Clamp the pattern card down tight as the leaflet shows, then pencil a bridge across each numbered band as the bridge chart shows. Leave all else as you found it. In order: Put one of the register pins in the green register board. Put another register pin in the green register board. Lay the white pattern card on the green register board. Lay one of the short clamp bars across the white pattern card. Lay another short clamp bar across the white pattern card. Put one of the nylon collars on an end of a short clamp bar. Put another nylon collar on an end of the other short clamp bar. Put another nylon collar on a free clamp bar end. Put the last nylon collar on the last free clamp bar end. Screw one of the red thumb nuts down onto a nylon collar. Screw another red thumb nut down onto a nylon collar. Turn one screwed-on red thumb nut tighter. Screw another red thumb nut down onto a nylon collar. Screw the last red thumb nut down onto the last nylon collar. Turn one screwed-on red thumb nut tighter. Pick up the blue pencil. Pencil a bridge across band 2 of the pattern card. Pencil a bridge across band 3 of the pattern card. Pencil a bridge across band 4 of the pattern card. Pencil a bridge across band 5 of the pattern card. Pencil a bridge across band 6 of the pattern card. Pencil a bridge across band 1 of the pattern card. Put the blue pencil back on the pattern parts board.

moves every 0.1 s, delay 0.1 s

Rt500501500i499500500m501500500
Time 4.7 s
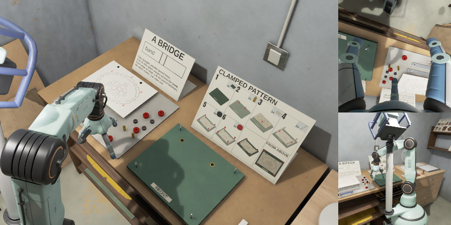C550 R440744419500600501445500584142t500418647i571541647m429541647e429645340

R504499505500502500500t500512500i490494500m510494500
R511497514500505500500
R520496526500509500500t500510499i491495499m509495499
R528495537500513500500t500507499i491495499m509495499
R534498544500516500500t500506500i490495500m510495500
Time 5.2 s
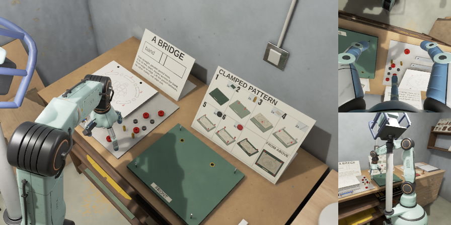C550 R448742429500600500457500590118t500432646i558533647m442533647e432647350

R538502548501517500500t500505500i490494500m510494500
R534517542501519499500t500506500i489494500m511494500
R526537532500521499500t500507500i490494500m510494500
R514549519501520499500t500508500i490494500m510494500
R505552507501517499500t500509500i490494500m510494500
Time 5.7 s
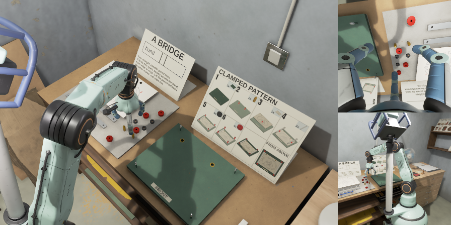C550 R464755448500600500491500600087t500443647i542525647m458525647e440658372

R501545500501513500500t500509500i490494500m510494500
R500532499501509500500t500509500i490494500m510494500
R499518499501505499500t500511500i490494500m510494500
R499508500t500512500i489494500m510494500
Rt500512500i489494500m511494500
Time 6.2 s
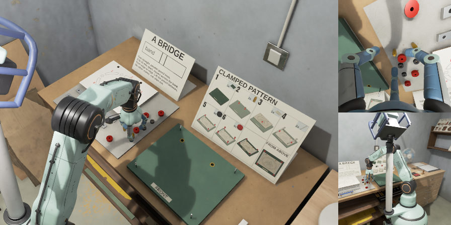C550 R464770449501600501506499600054t500459647i527516647m473516647e442662378

Rt500512500i491495500m509495500
Rt500512500i495497500m505497500
Rt500512500i497498500m503498500
Rt500502500i496497499m504497499
Rt500503498i493496497m508496497
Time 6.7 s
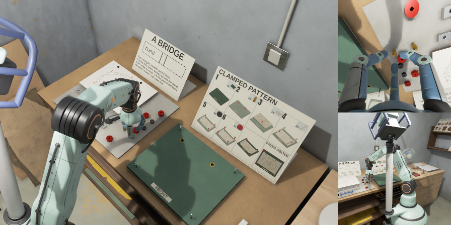C550 R464770449501600501505499600028t500476647i518510647m482511647e442662378

R500502499500500501500t500502500i500501500m501500500
R500508499t500505499i497498499m503498499
R500513499t500509497i492495496m508495496
R500514500t500501501i503501501m497502501
R500511499i505503502
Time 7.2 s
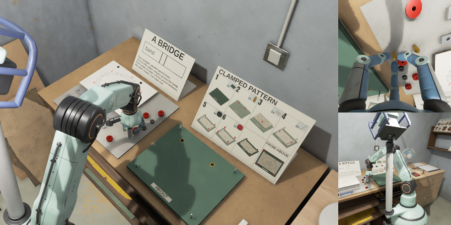C550 R464774448500600501505499600013t500482644i511506644m489506644e443663379

R500506499t500497502m493504503
hold
R500500500
Rt500505500i496498500m504497500
hold
Rt500505500m505497500
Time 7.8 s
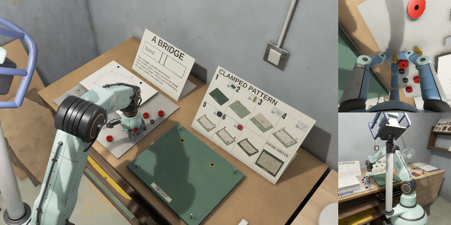C550 R464776448500600501505499600019t500483647i515509647m485509647e443664380

Rt500505500i496497500m505498500
Rt500505500i496498500m505498500
Rt500505500i496498500m505497500
Rt500503500i495497500m505497500
Rt500504498i495497497m505497497
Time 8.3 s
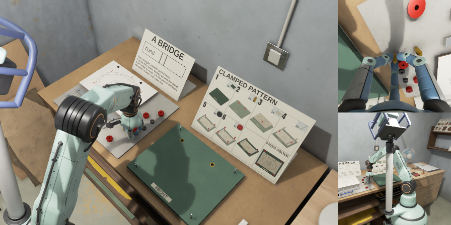C550 R464776448500600501505499600009t500488647i512507647m490506648e443664380

Rt500509495i488493493m511493492
Rt500514492i483490488m517490487
Ri483490488m517490488
hold
hold
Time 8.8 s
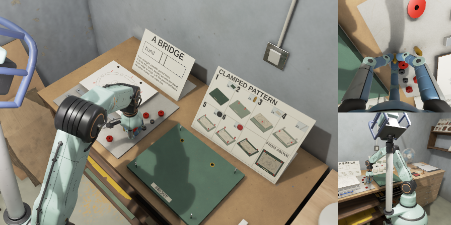C550 R464776448500600501505499600006t500489646i510506646m491505646e443664380

R500488500
R502474500i484490489
R510463496
R522459491
R539471483
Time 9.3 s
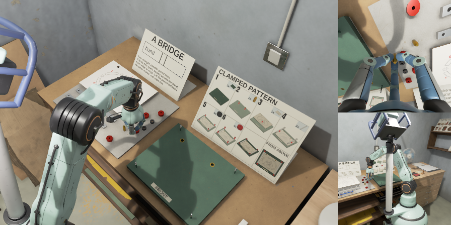C550 R468762446500600501505499600006t500489646i511506646m491505646e442659373

R554485476
R561494474
R561496474
R561498473
R562500473
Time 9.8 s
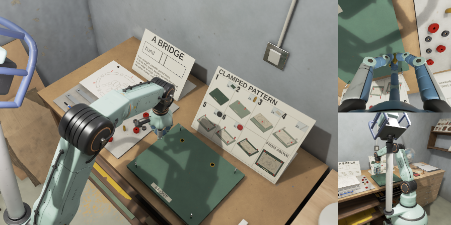C550 R500757432499600501505499600006t500489646i511506646m491505646e452661368

R563502473
R563504473
R562506473m516492490
R561509473
R553516477
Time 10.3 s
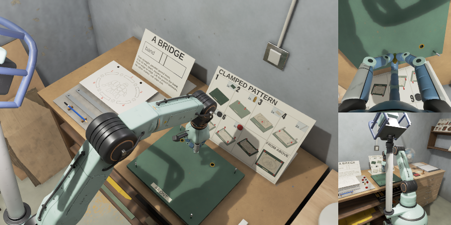C550 R533759418499600501505499600006t500489646i511506646m491505646e468670368

R542524482
R524526490
R510524496
R502515499
hold
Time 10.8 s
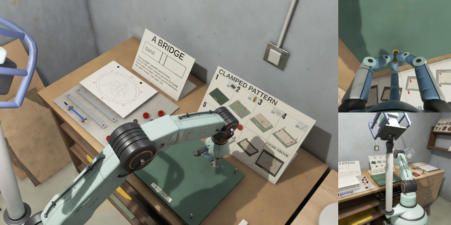C550 R546770412500600501505499600006t500489646i511506646m491505646e476679368

hold
hold
R500501501
R499502502500501500500
R498503502
R499503501
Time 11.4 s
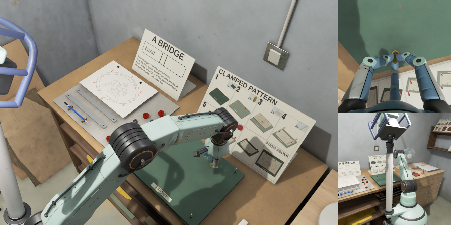C550 R545771413500600501506499600006t500489646i511506646m491505646e476679369

R500504500
R500504500
R500504500
R500504500
R500505500
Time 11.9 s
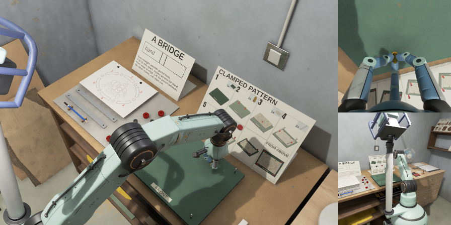C550 R545773413500600501506499600006t500489646i511506646m491505646e477680369

R500505500
R500504500
R500504500
R500503500
hold
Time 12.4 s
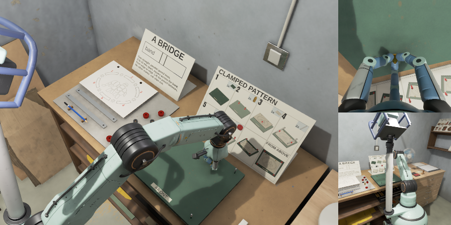C550 R545775413500600501506499600006t500489646i511506646m491506646e477681369

hold
Rt500507496i491495495m508495495
Rt500501500i499500500m501500500
Rt500498500i502501500m498501500
Rt500496500i503502500m497502500
Rt500491500i507504500m492504500
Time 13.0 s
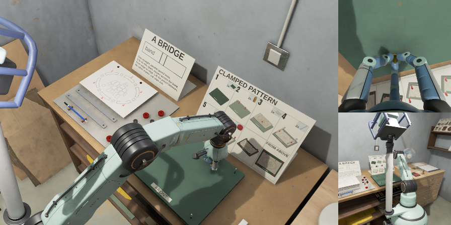C550 R545775413500600501506499600010t500488646i512507647m489507646e477681369

Rt500490500i508504500m491505500
Rt500491500i506503500m491505500
Rt500494500i502501500m495503500
R500499500t500496500m499500500
R500495500t500501500i497498499m503498499
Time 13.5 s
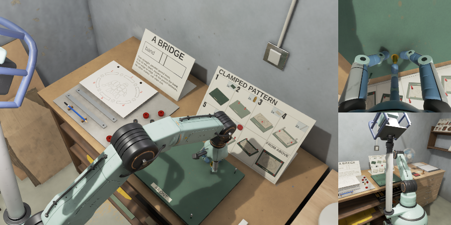C550 R545775413500600501506499600030t500476646i519511646m480512646e477681369

R500491500t500509497i490494495m510494496
R500489500t500515495i484491492m516491492
R500487500t500499501i500500501m499500501
R500485500t500501500i499500500m501499500
R500488500t500493503i510506505m491505505
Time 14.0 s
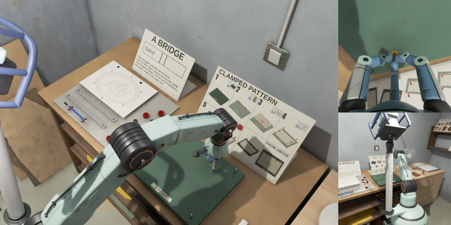C550 R545770413500600501506499600012t500483644i510506643m489506643e476679369

Rt500497502
hold
hold
R500489500500498500500
R497479501500497500500
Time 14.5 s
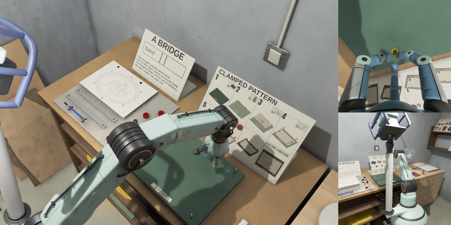C550 R545767413500600501506499600025t500479647i518510646m482510646e475678368

R481481509500496500500
R463490518500494500500
R451493525500493500500
R446494527500492501500
R445495527500492501500
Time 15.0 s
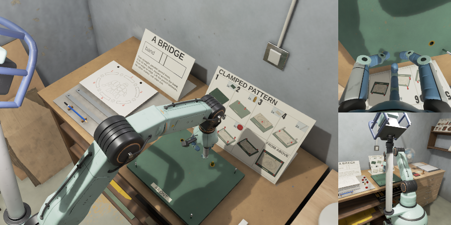C550 R528760421500600501496499600025t500479647i518510646m482510646e464668369

R445496527500493500500
R443497528500492500500
R444498528501492501500
R445499527501492501500
R445501528500493501500
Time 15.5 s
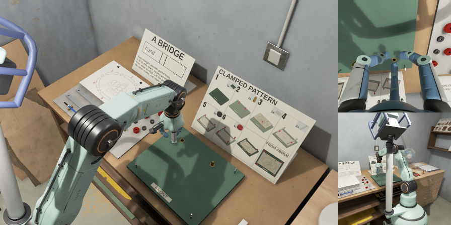C550 R498758436501600501481499598025t500479647i518510646m482510646e451661371

R444503528500493501500
R445504527500492501500
R445504527500492501500
R446506527501492500500
R451510524501493500500
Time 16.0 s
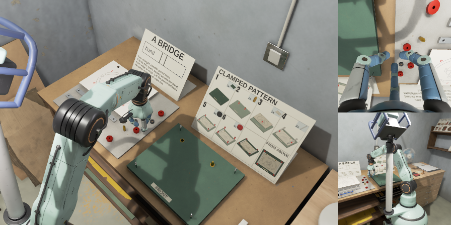C550 R468760451500600501467499594025t500479647i518510646m482510646e442661377

R460514520500494501500
R477517512500495501500
R490518505501496501500
R498511501
hold
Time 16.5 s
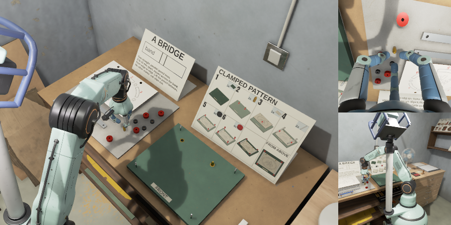C550 R454768458500600502458499591025t500479647i518510646m482510646e439664383

R500501500500500500500
R500500500
R500501500
R501508499
R501515498499499500500
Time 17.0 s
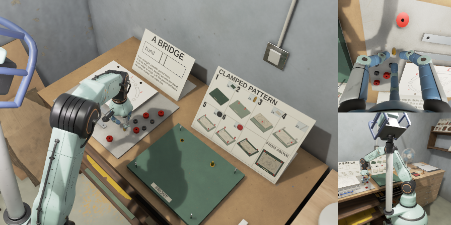C550 R454769458500600502458498591025t500479647i518510646m482510646e439665383

R501517498
R500515499
R500509500
R500503500
hold
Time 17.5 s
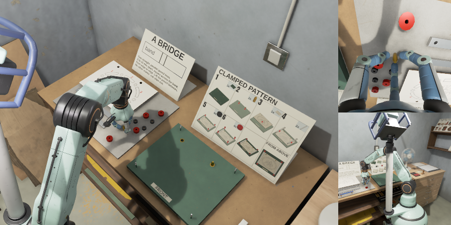C550 R454776458500600501457499590025t500479647i518510646m482510646e440667386

Rt500505500i496498500m504498500
hold
Rt500505500i496498500m504498500
Rt500505500i496498500m504498500
Rt500505500i496498500m504498500
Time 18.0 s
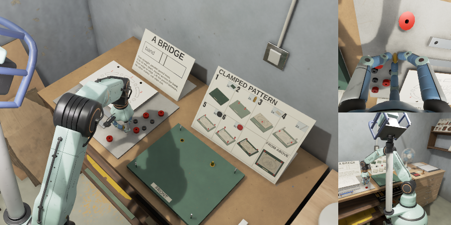C550 R454776458500600501457499590015t500485647i514508647m487508646e440667386

Rt500505500i496497500m504498500
Rt500505500i496497500m504498500
Rt500500499i500500499m504497500
Rt500504498i495497497m504497498
Rt500510495i488493493m510494493
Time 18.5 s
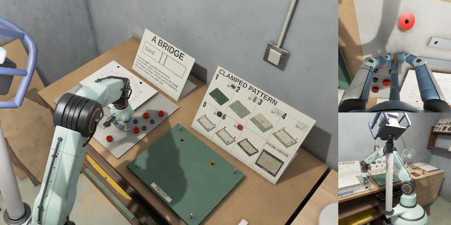C550 R454776458500600501457499590009t500488647i512507647m490506647e440667386

Rt500512494i486492492m512494492
hold
Rt500510495
Ri487491492
hold
R500498500
R500489500
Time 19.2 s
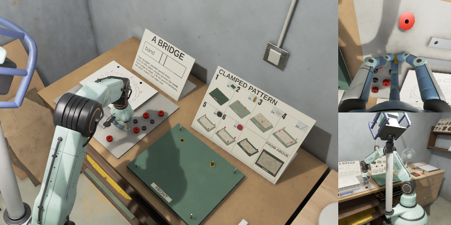C550 R454776458500600501457499590007t500490646i511507646m491506646e440667386

R501478500
R505467498
R514462497
R533471492
R550484488t500511494i486490491m513493492
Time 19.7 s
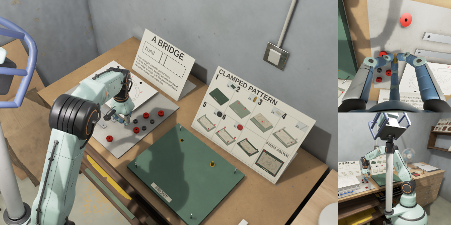C550 R458761457500600501457499590007t500490646i511507646m491506646e440662379

R559492485t500510495i487491492m511494493
R560495485m512493493
R559498485m511494493
R559501486m512494493
R559504486t500512494i485490491m514493492
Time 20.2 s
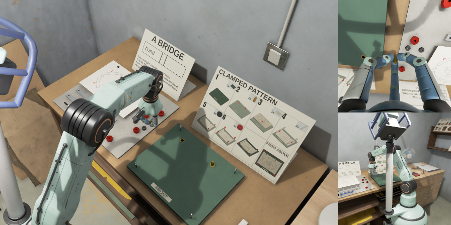C550 R490758449499600501457499590006t500490646i511507646m491505646e452666377

R557507486t500510495i487490492m512494493
R548515488t500512494i485489491m513492492
R536522492500501499500t500513493i483489489m515491490
R520524496t500514492i482488488m516491489
R508520498t500512494i485490491m514493492
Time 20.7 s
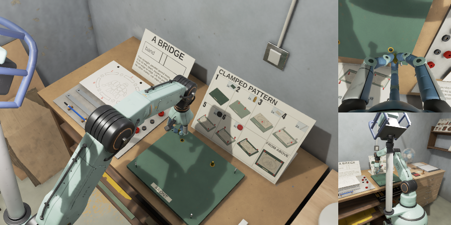C550 R515765442499600500458499591006t500490646i511507646m491505646e463675380

R501512499t500510495i487491492m512494493
Rm511494493
hold
hold
R500501500
R500503500
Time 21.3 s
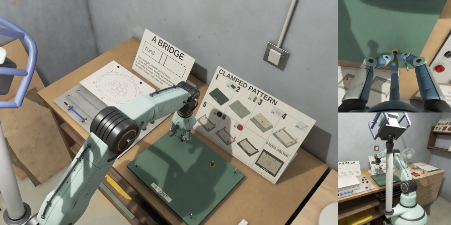C550 R516769442500600501458500591006t500490647i511507646m491505646e464676380

R500505500
R500506500
R500505500
R500505500
R500504500
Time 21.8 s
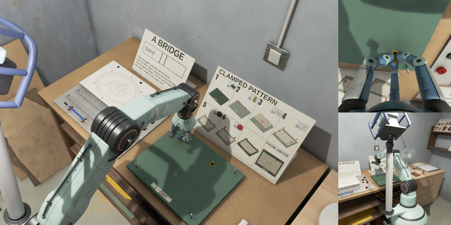C550 R516772442500600500458500591006t500490647i511507646m491505646e464677381

R500504500
R500504500
R499504500
R500504500
R500504500
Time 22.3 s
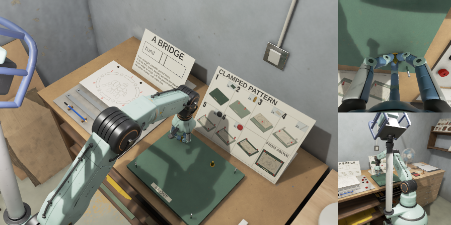C550 R516774442500600500458500591006t500490647i511507646m491505646e465678381

R500504500
R500503500
R500502500t501510495i487490492m512494493
Rt501512494i485489490m514493492
Rt501513493i483488489m515492491
R500500500t501514492i483488488m516492490
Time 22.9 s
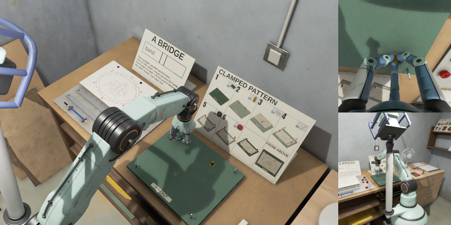C550 R516775442500600500458500591006t500490646i511507646m491505646e465678382

Rt501514492
hold
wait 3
Rt500507497i491494495m508496496
Rt500501500i499500500m501500500
Rt500498500i502501500m498501500
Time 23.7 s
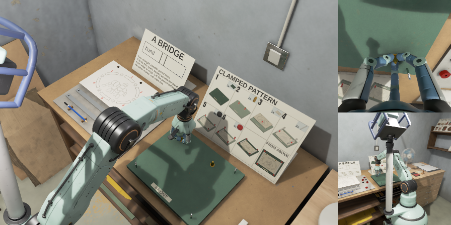C550 R516775442500600501458500591007t500490647i512507647m491506646e465678381

Rt500496500i503502500m497502500
Rt500490499i507504499m492504499
Rt500489500i508504500m492504500
Ri504502500m495503500
Rt500498501m498501501
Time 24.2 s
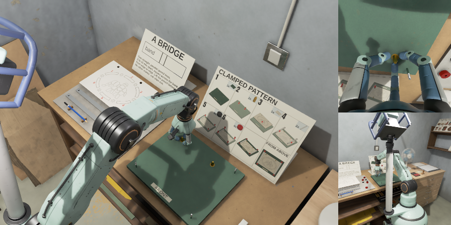C550 R516775442500600500458500591027t500478646i519511646m483510646e465678381

R500498500i499499500
R500495500t500503499i497498499m502498499
R500492500t500501500i500499500m499500500
R500489500m499500500
R500487501
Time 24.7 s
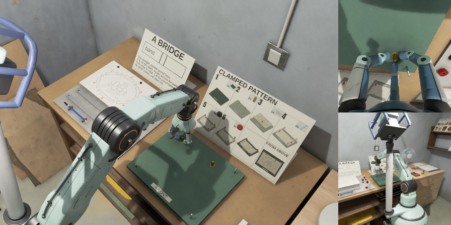C550 R516772442500600501458500591025t500479647i518510646m482510646e464677381

R500485501
R500489500
R500494499
hold
hold
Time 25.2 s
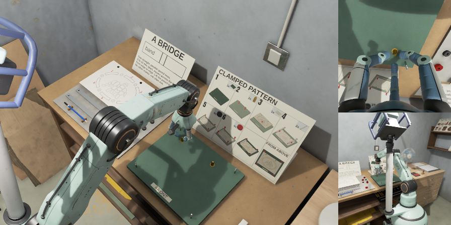C550 R516767442500600501458500591026t500479647i518510646m482510646e463675380

hold
R498491501
R495481502t500494499i505503500m495503500
R483476505t500485499i513508500m487508500
R469477509t500486500
R456481513
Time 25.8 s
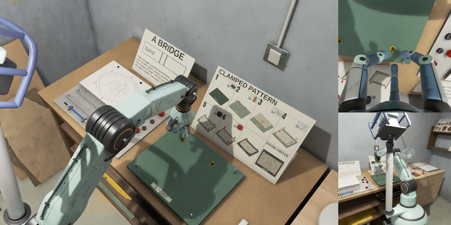C550 R511759444500600501458499591043t500469646i526515646m475515646e458670378

R449486514499500500500
R451489514
R459491512
R470493509
R479495506
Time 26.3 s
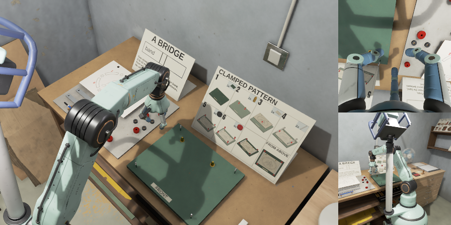C550 R487753451501600500458500591056t500464647i531518646m469518646e448664377

R489498503
hold
hold
hold
hold
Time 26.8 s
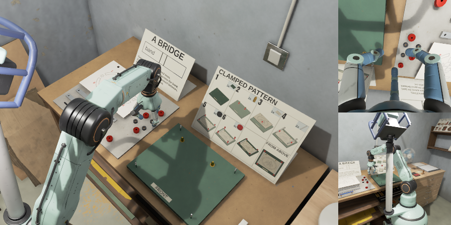C550 R483752452500600500458500591056t500464647i531518646m469518646e447664377

R498501503502500501500
R495502509505501502500
R491502516509501503500
R488501522512502504500
R487500528516503505500
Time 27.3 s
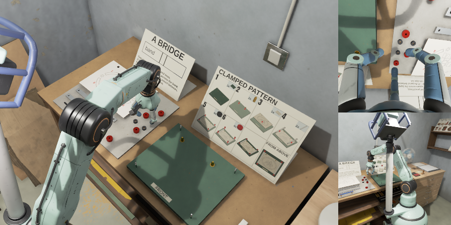C550 R479752459496599512460488591056t500464647i531518646m469518646e447663377

R486499533519505506500
R487495537522507506500
R490490540524510505500
R496486540525513504500
R504483538526517503500
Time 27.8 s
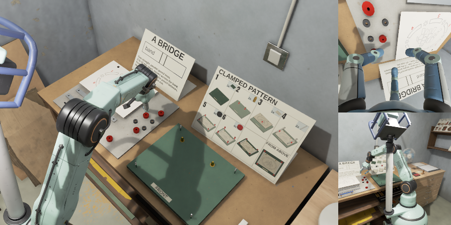C550 R473748480493586550476449583056t500464647i531518646m469518646e445662375

R514481531525521502500
R525480523524526501500
R534481513521531500500
R539486502517535500500
R537493492513537502500
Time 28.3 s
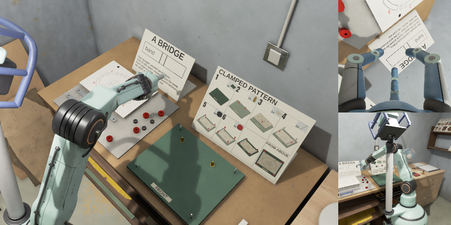C550 R488739491525560576514420559056t500464647i531518646m469518646e444660373

R528499488510537505500
R514507488506535509500
R496514494505531514500
R479518503505528518500
R464520511505524521500
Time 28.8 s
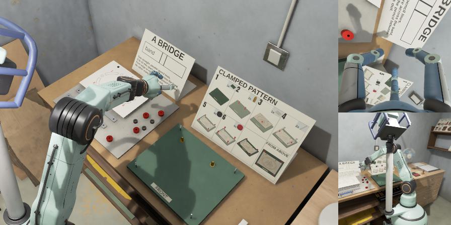C550 R493743487554560559558423526056t500464647i531518646m469518646e440661378

R452522515504521523500
R444522517504519524500
R441521517503516523500
R439520514501514523500
R438518511500512522500
